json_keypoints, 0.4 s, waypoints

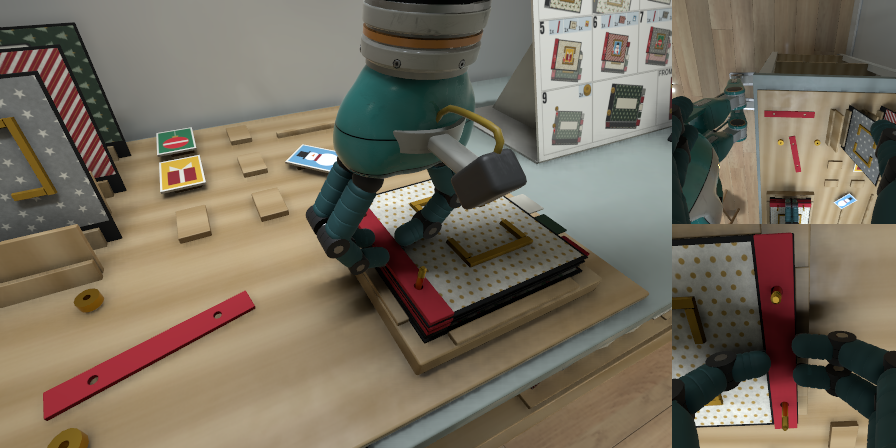R 342 -139 48, 1 0 -100, -3 100 0, 14, tips 0 -18 130, 12 13 130, -12 13 131. L 289 343 354, 1 0 -100, 100 0 1, 126, tips 0 75 145, 12 -74 147, -12 -74 147. Base. Head -22 42. Camera 185 -31 245, 69 -28 -67, -37 -93 0
{"right": {"points": [340.6, -139.7, 168.4, 342.1, -156.4, 48.4, 341.2, -122.4, 48.5], "thumb": [0.0, -17.7, 129.6], "index": [11.5, 13.3, 130.5], "middle": [-11.5, 13.3, 130.6]}, "left": {"points": [288.0, 342.5, 473.7, 362.0, 343.0, 354.2, 215.9, 342.4, 353.1], "thumb": [0.0, 75.1, 145.4], "index": [11.5, -74.0, 146.6], "middle": [-11.5, -74.0, 146.5]}, "base": [0.0, 0.0, 0.000], "head": [-0.384, 0.734]}

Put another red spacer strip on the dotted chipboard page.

{"right": {"points": [340.7, -139.8, 168.5, 342.3, -156.6, 48.5, 341.3, -122.0, 48.6], "thumb": [0.0, -19.2, 129.7], "index": [11.5, 13.8, 130.5], "middle": [-11.5, 13.8, 130.6]}, "left": {"points": [288.1, 342.4, 473.9, 362.1, 342.9, 354.5, 216.0, 342.3, 353.4]}, "base": [0.1, 0.0, 0.000], "head": [-0.382, 0.733]}
